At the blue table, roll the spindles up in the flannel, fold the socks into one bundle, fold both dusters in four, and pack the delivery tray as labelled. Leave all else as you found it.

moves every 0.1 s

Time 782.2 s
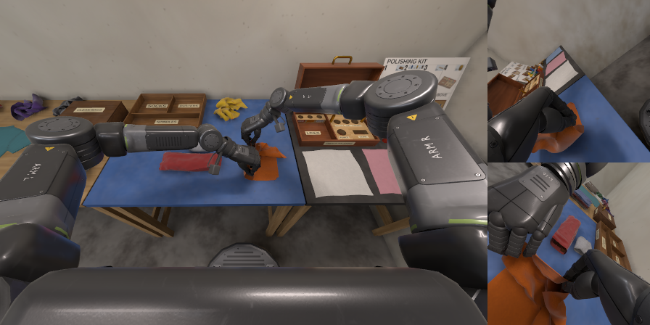C555 R506633365500600501400500500000t514540625i519552626m504549626r487547622l472549609e573549314 L506634329515599500401515499000t515458626i522452625m503451627r487453622l472451610e407566305 E500554

R482519494 L481519494500500498500
R482520494 L482518494500500498500
R482520495e489522500 L482519494500500498500
R482520494e489525500 L483519494500500498500
R483520494 L483520494500500498500
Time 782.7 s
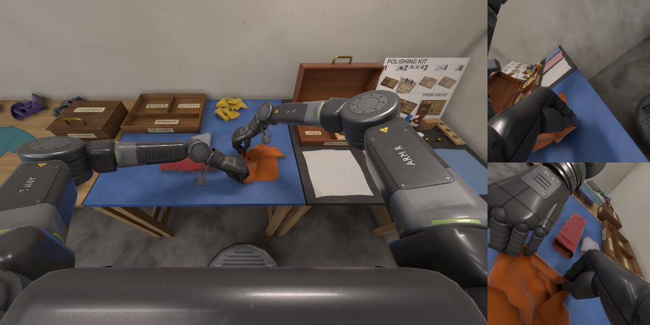C555 R497643363500600501400500500000t514540625i519552626m504549626r487547622l472549609e566559315 L497644327519598500402519500000t515458626i522452625m503451627r487453622l472451610e399574298 E500554

R484518494 L484518494500500498500
R491511496 L489511496
R497504498
hold
hold
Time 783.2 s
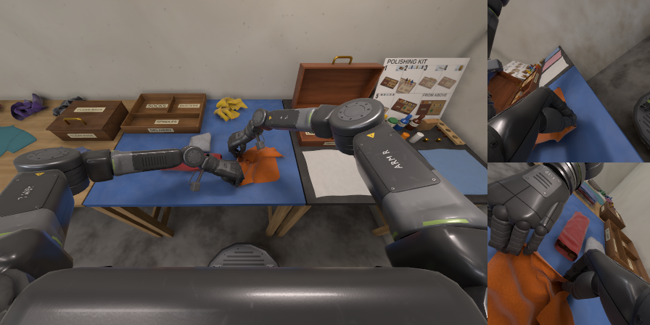C555 R492649362500600501400500500000t514540625i519552626m504549626r487547622l472549609e562563315 L492649326521598500402521500000t515458626i522452625m503451627r487453622l472451610e396578294 E500554

hold
hold
L502499499
R502498499
hold
R501499499
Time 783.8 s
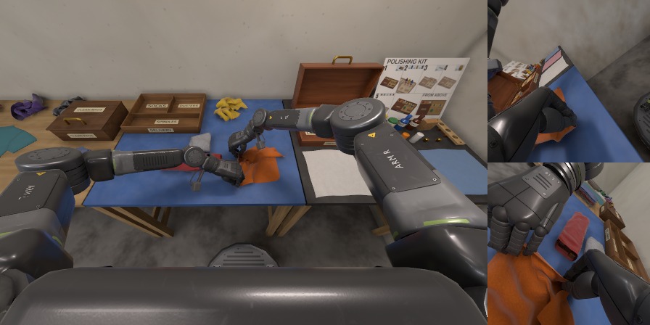C555 R493649362500600501400500500000t514540625i519552626m504549626r487547622l472549609e563563315 L493649326521598500402521500000t515458626i522452625m503451627r487453622l472451610e396578294 E500554

hold
hold
hold
R501501499499501500500
R502503498499502500500 L501500499500500499500
R502505498
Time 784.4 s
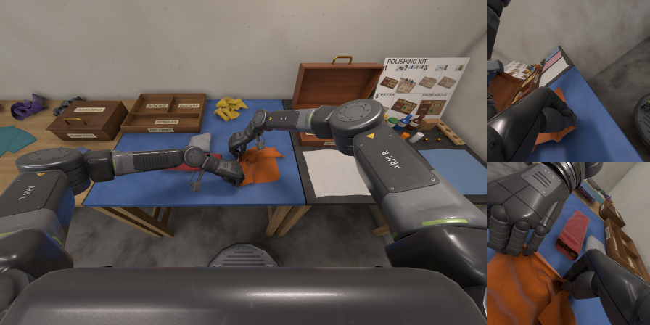C555 R493650362500600500400500502000t514540625i519552626m504549626r487547622l472549609e562563315 L493650326521598500402521499000t515458626i522452625m503451627r487453622l472451610e396578294 E500554

R501504499500502500500 L500500498
R501502499
L501500499
R501500499
L501499499
hold
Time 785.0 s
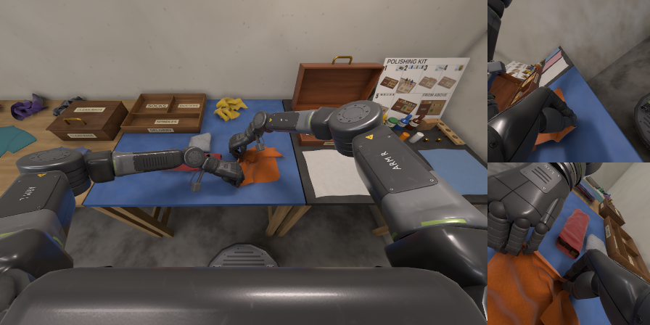C555 R493651362500600500400500503000t514540625i519552626m504549626r487547622l472549609e562564315 L493650325521598500402521500000t515458626i522452625m503451627r487453622l472451610e396579294 E500554

Rt504522491
Rt503516494i501490496m500496497r500503500l500503500
Rt502505498i502499499m500503499r500507500l499508501
Rt501497500i501505500m500508499r500508500l500510500
Rt501495500i500506499m500508499r500507500l500507500 L500499499501500501500
Rt501494500i500506499m500507499r500506500l500505499
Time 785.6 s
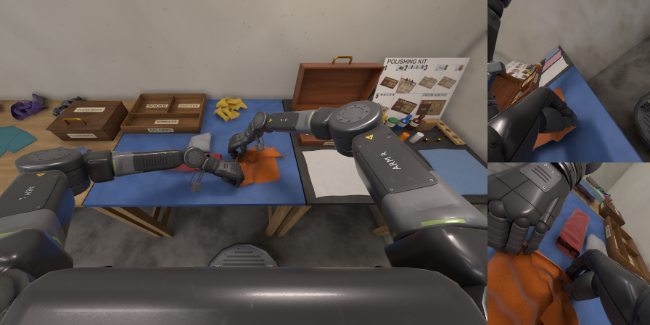C555 R493651362500600500400500503005t515537624i521557625m504557625r487555622l472558610e562564314 L493650325521598501402521500000t515458626i522452625m503451627r487453622l472451610e396578294 E500554

Rt500497500i500503500m500503500l501503500
R500499500500501500500t500499500
R500499501500503500500i500499500m500499500
R501499501500504500500 L501499498
R501499501500504500500 L501499497
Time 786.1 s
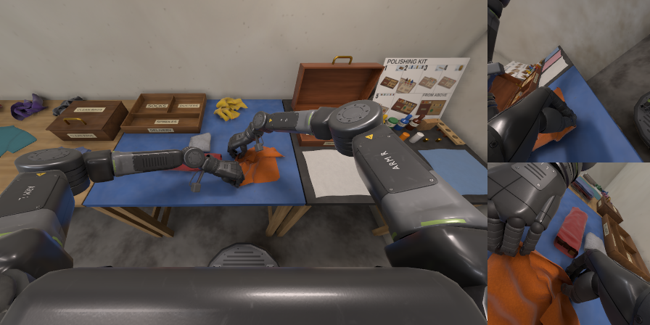C555 R493651362500600499400500507008t515535624i521558625m504558625r487559622l473561610e562564315 L493650325521598501402521500000t515458626i522452625m503451627r487453622l472451610e396578294 E500554

R501499502500504500500 L501499497
R501499504500504500500 L501499497
R501498505500504500500 L500499497
R501499505500504500500 L500499496
R501499505501504500500 L501499496
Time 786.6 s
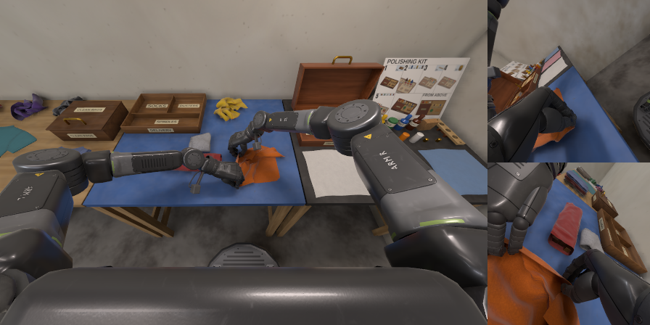C555 R493651365500600499401500515008t515535624i521558625m504558625r487559622l473561610e562564315 L493650324521598501402521500000t515458626i522452625m503451627r487453622l472451610e396578294 E500554

R501499506501504500500 L501499495
R501498507500504500500 L501499495
R501499507500504500500 L501499495
R501499507500504500500 L501499495
R501499507500504500500 L500499495
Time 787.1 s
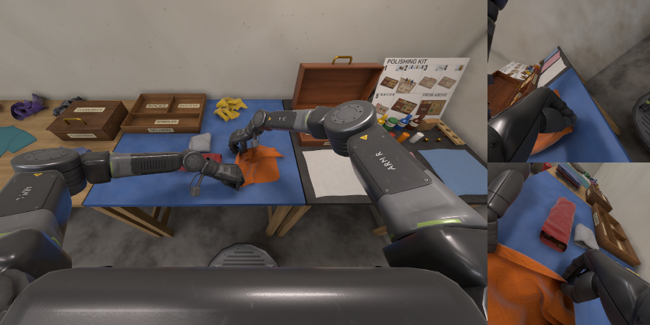C555 R493651369500600499402500522008t516535624i521558625m504558625r487559622l473561610e560564315 L493650322521598501402521500000t515458626i522452625m503450627r487453622l472451610e395578294 E500554

R501499505
Rt498501500
hold
hold
hold
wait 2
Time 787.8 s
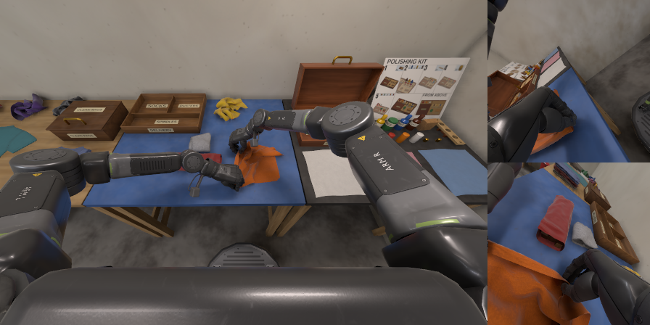C555 R493651370500600499403500523007t515536624i521558625m504558625r487559622l473561610e559565315 L493650321521598501402521500000t515458626i522452625m503450627r487453622l472451610e395578293 E500554

R500498499500501500500t500499500 L501499497
R500498500501502500500 L501499494e500496502
R501499500501502500500 L501499493
R502499499500502500500 L501499493
R501499499500502500500 L501499493
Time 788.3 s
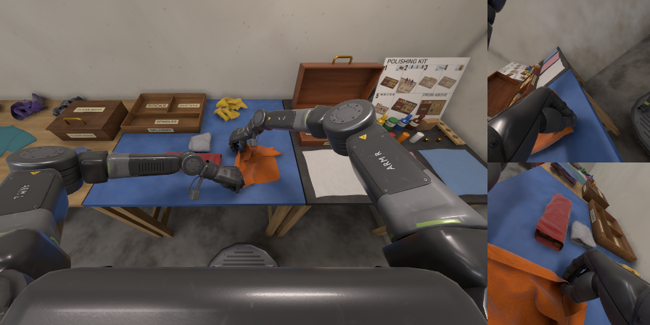C555 R493651371500600500404500527008t515535625i521558625m504558625r487559622l473561610e559564315 L493650319521598501402521500000t515458626i522452625m503450627r487453622l472451610e394576294 E500554

R500499500500502501500 L500499493499500500500
R500499500500502501500e502504499 L500499494
R501499500500502500500e502504499 L501499494
R501499500500502500500e501502499 L501499494
R501498500501502500500 L501498494
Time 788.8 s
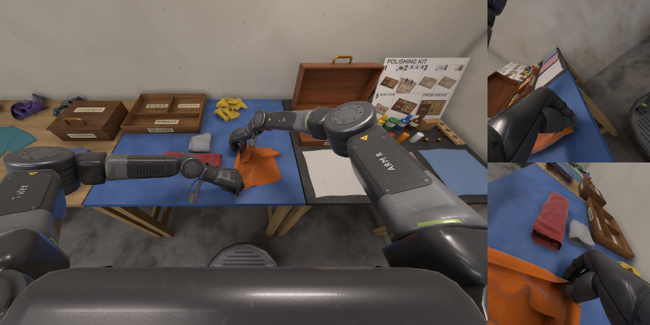C555 R493651371500600500405500530008t515535625i521558625m504558625r487559622l473561610e560565315 L493650316521598500402521499000t515458626i522452625m503450627r487453622l472451610e394576293 E500554

L501499495
hold
L501499499
hold
Rt500503500i500498500m500498500r500497500l500497500
Rt500506500i500496500m500496500r500494500l500494500
Ri500496500m500496500
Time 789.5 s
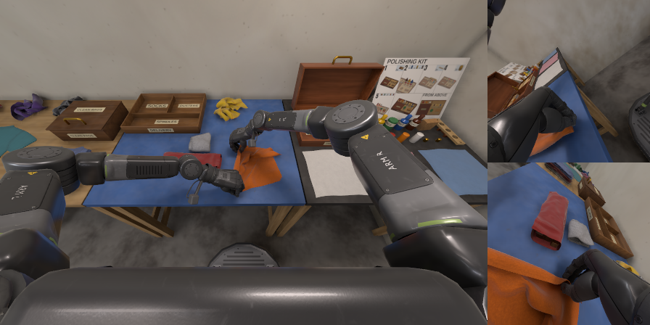C555 R493651371500600501405500531004t515537625i521556625m504556625r487556622l473558610e560564315 L493650315521598500402521499000t515458626i522452625m503450627r487453622l472451610e394575293 E500554

Rt500505500i500495500m500495500r500494500l500494500
Rt500506500i500495500m500495500r500494500l500494500
Rt500507499i500494499m500495500r500494500l500494500
Rt500506499i500492498m500495500
Rt500508497i499494498m500498499
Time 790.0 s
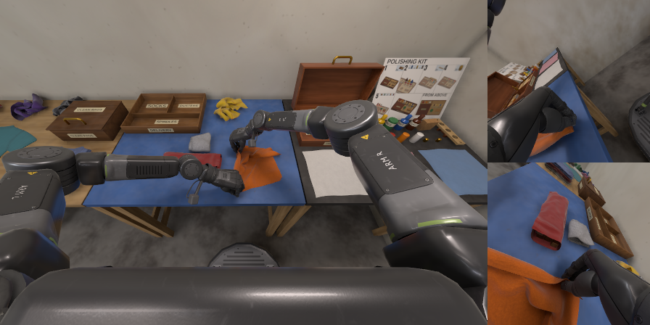C555 R493651371500600501405500531000t516539626i522554627m504552626r487547622l472550610e560564315 L493650315521598500402521499000t515458626i522452625m503450627r487453622l472451610e394575293 E500554

Rt501516495i499490497m500496498
Rt501524491i498487495m500494496
Rt502527490i498485494
hold
Rm501494497
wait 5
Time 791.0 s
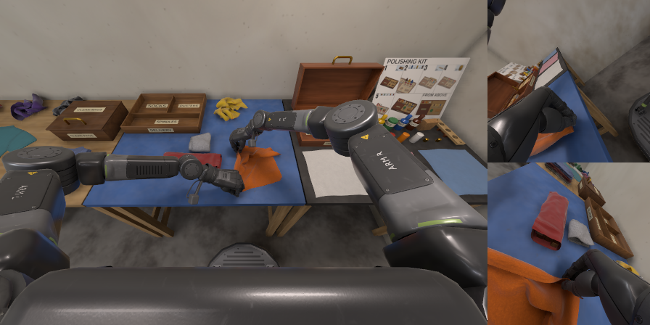C555 R493651371500600501405500531000t515540626i520555627m504551626r487547622l473549610e560564315 L493650315521598500402521499000t515458626i522452625m503450627r487453622l472451610e394575293 E500554

R502490499 L502490499
R504481499500499501500 L504481499500500499500
R507475500 L506476500
R508476499500499501500 L507477499500500499500
R509475500500498501500 L509476500
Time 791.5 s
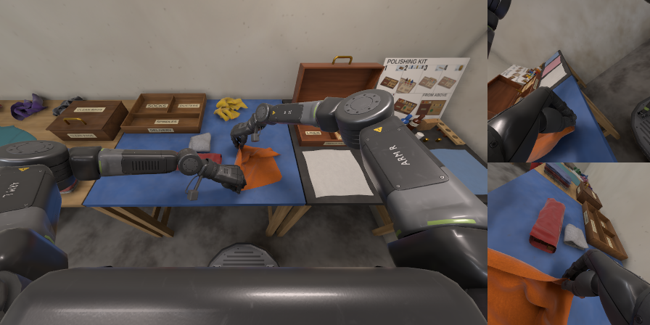C555 R495643372499600501404499530000t515540626i520555627m504551626r487547622l473549610e564558315 L495641316522598500402522500000t515458626i522452625m503450627r487453622l472451610e393571294 E500554

R510475500500498502500 L510476500500500499500e503488506
R512474500 L512474500501500498500e504485507
R513473499500499501500 L513474499
R514472499500498501500 L514473499500500498500
R516470500500498502500 L515471500500500497500
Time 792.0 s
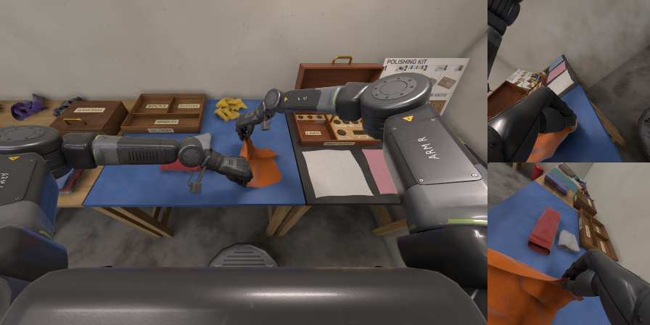C555 R501629372496600501404496527000t515540626i520555627m504551626r487547622l473549610e573549314 L501629316525597500403525500000t515458626i522452625m503450627r487453622l472451610e395565297 E500554

R519469500500498502500 L518469500500500497500
R521468500500498502500 L521468499500500498500
R524467500501498502500 L523468500500500497500e514484512
R526467500 L525468500500500497500
R526468500500498502500 L526468499500500497500
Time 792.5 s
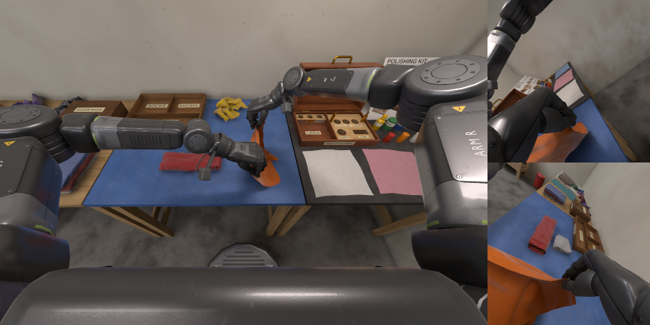C555 R511614372493600502403493524000t515540626i520555627m504551626r487547622l473549610e584541310 L511613316529596500404529499000t515458626i522452625m503450627r487453622l472451610e400557303 E500554

R526468501500498502500 L526468500500500497500
R527472500500498502500 L525472500500500497500
R525475499500498502500 L525476500500500497500
R524477499 L524478500500500496500e520490509
R524480500500499501500 L523480499500500496500e518490508
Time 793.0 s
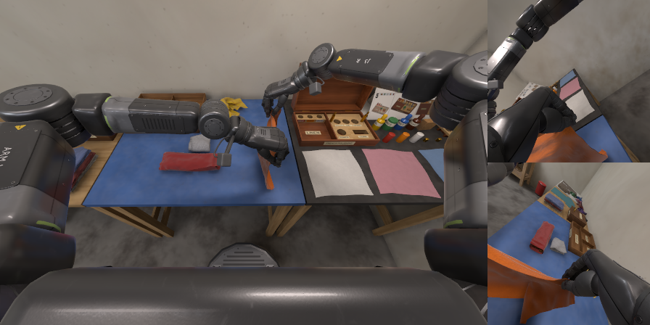C555 R526598373489599502403489520000t515540626i520555627m504551626r487547622l473549610e593536305 L526598317535594500406535500000t515458626i522452625m503450627r487453622l472451610e410551308 E500554

R523480500 L522481500501500496500
R524482499500499500500 L523482499500500496500
R524481500500499501500 L523481499501500496500
R524484500500499501500 L523484499500500496500
R524486499 L523486500500500496500
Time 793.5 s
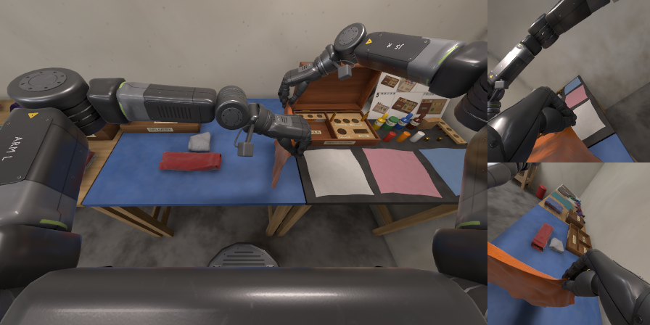C555 R538589373488599502403487519000t515540626i520555627m504551626r487547622l473549610e599534301 L537588317541591500409541500000t515458626i522452625m503450627r487453622l472451610e419546312 E500554

R524486499500499500500 L523487499500500496500
R524488499500498501500 L523489499500500496500
R522489499 L522490499500500496500e519496504
R513494499 L513494499e511495502
L504497499e506499501
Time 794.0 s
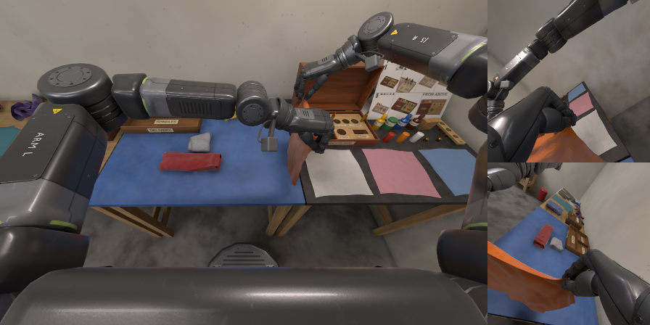C555 R550584374486599502402486517000t515540626i520555627m504551626r487547622l473549610e603534298 L550583317547588500412547500000t515458626i522452625m503450627r487453622l472451610e428546314 E500554

hold
hold
hold
hold
hold
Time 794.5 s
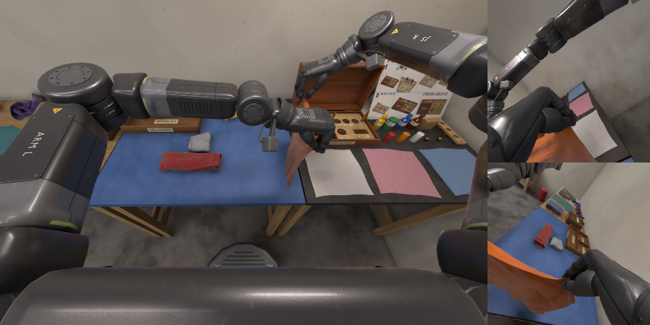C555 R551583374486599502402486517000t515540626i520555627m504551626r487547622l473549610e603534298 L550583317547588500412547500000t515458626i522452625m503450627r487453622l472451610e429545314 E500554

hold
L497499499
hold
hold
R498498499
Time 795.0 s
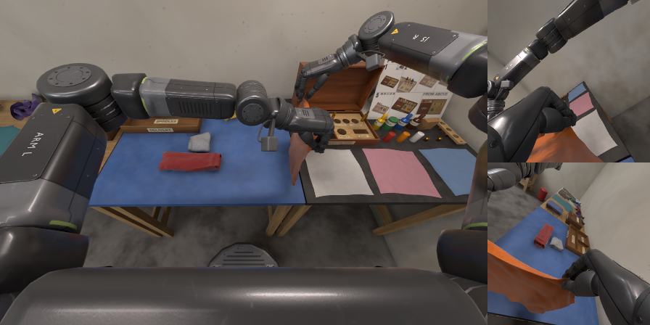C555 R551583374486599502402486517000t515540626i520555627m504551626r487547622l473549610e603534298 L550583317547588500412547500000t515458626i522452625m503450627r487453622l472451610e428546314 E500554

L499499498
hold
hold
hold
hold
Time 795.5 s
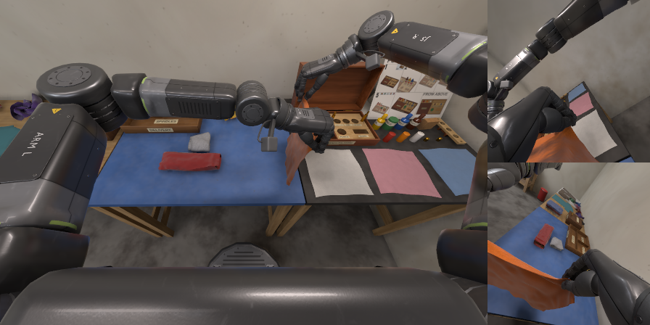C555 R550583374486599502402486517000t515540626i520555627m504551626r487547622l473549610e603534299 L550583317547588500412547500000t515458626i522452625m503450627r487453622l472451610e428546314 E500554

hold
hold
R499499498
hold
hold
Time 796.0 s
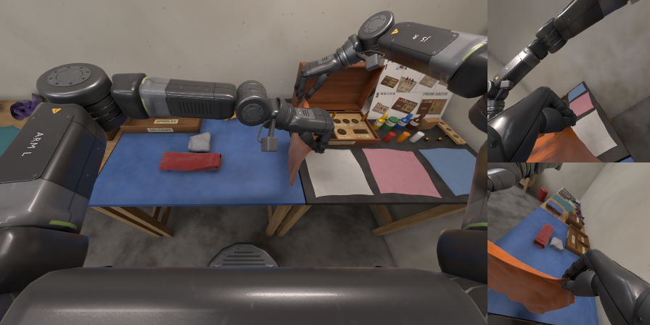C555 R550583374486599502402486517000t515540626i520555627m504551626r487547622l473549610e603534298 L550583317547588500412547500000t515458626i522452625m503450627r487453622l472451610e428546314 E500554

hold
hold
hold
hold
hold
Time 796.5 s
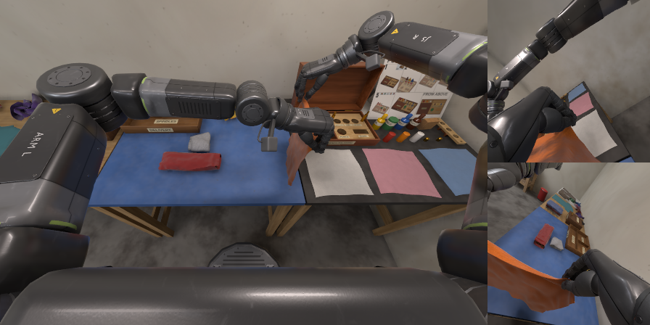C555 R550583374486599502402486517000t515540626i520555627m504551626r487547622l473549610e603534298 L550583317547588500412547500000t515458626i522452625m503450627r487453622l472451610e428546314 E500554

hold
hold
hold
hold
R500499499 L500499499
R507501499501500500500 L508501499
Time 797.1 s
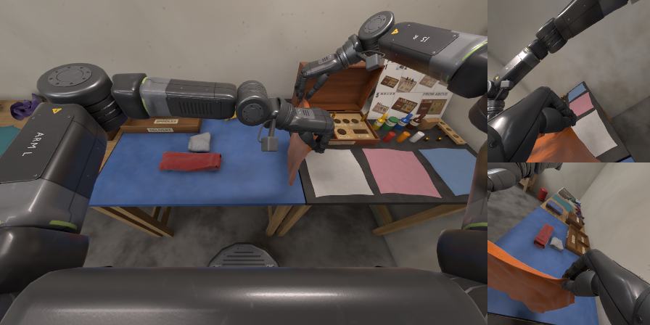C555 R551583374486599502402486517000t515540626i520555627m504551626r487547622l473549610e603534298 L550583317547588500412547500000t515458626i522452625m503450627r487453622l472451610e428546314 E500554

R514503500 L516504498
R515505500 L517507498501499500500
R510507499 L511508499
R501509498500500499500 L502509499
R494510498500501498500 L494511498500500499500
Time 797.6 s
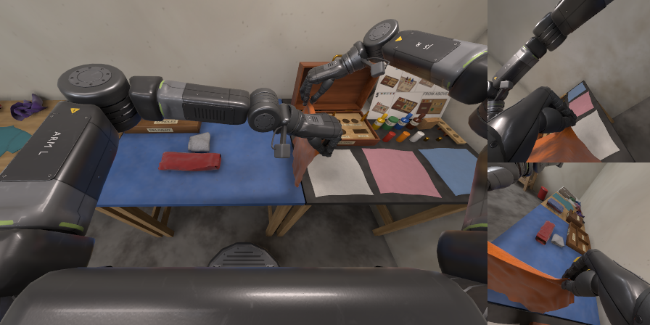C555 R556588374487599502402487517000t515540626i520555627m504551626r487547622l473549610e604536298 L556588317547588501412547500000t515458626i522452625m503450627r487453622l472451610e434546315 E500554

R489511498500502497500 L490512497
R487513498500502497500 L488513498
R486513498500501497500 L486513498
R484513498500501497500 L484514497500500499500
R480513498499501497500 L481514498500500498500e481510496
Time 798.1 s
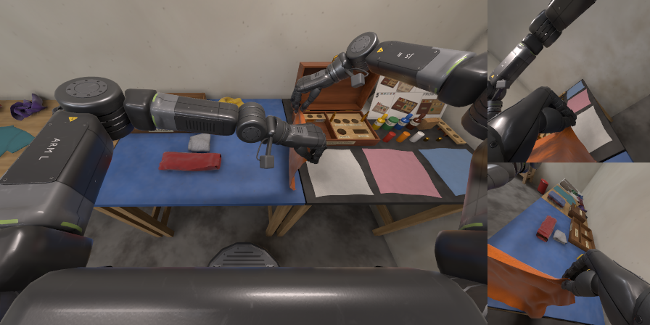C555 R549595373492600502402492520000t515540626i520555627m504551626r487547622l473549610e603537299 L549596317548588501412548500000t515458626i522452625m503450627r487453622l472451610e429552314 E500554

R477514498499501497500 L478514498e479510495
R475514499500501497500 L476514498500500499500e477511494
R475516498500501497500 L475517497500500499500e477516493
R475516498500501497500 L475517498500500498500e476519491
R475518498500501497500 L476519497e476523489
